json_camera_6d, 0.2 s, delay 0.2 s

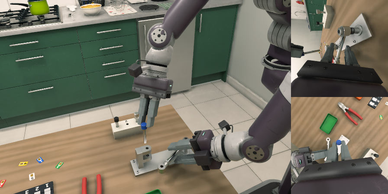R 2 66 614, -18 98 13, -89 -21 39, 15. L 91 164 662, -75 24 61, 44 88 20, 36. Camera 561, -5 -83 -55
{"right": {"position": [0.002, 0.066, 0.614], "rotation": [-0.412, 0.044, -0.910, -0.894, -0.214, 0.394], "gripper": 0.015}, "left": {"position": [0.091, 0.164, 0.662], "rotation": [0.491, -0.416, 0.765, 0.436, 0.878, 0.198], "gripper": 0.036}}

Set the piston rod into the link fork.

{"right": {"position": [0.002, 0.066, 0.614], "rotation": [-0.412, 0.044, -0.910, -0.894, -0.214, 0.394], "gripper": 0.000}, "left": {"position": [0.089, 0.165, 0.664], "rotation": [0.491, -0.416, 0.766, 0.436, 0.878, 0.198], "gripper": 0.036}}
